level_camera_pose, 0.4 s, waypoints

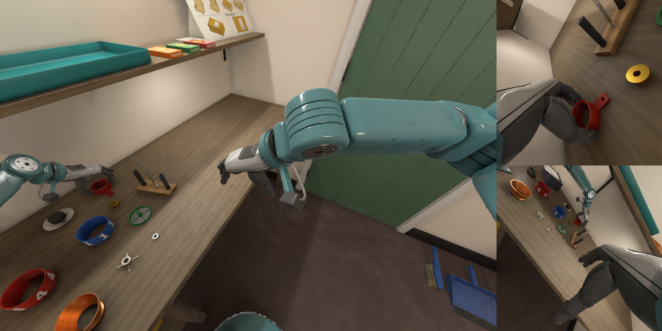R -3 308 243, 8 98 17, -92 1 40, 96, tips 15 -12 123, 24 106 124, 6 106 126. L -567 504 396, -18 98 10, -50 0 -87, 54, tips 15 -10 124, 24 -78 125, 7 -78 125. Base. Head 0 45. Camera 523, 0 71 71, 100 0 0
R499577311508598517408501540096t500500500i500500500m500500500 L358626349482598510450500413054t500500500i500500500m500500500 B500500500 E500500

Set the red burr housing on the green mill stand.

R500579315509599515412501547082t500516501i500489501m500489499 L359621348482598510450500413039t500489499i499507499m500505499
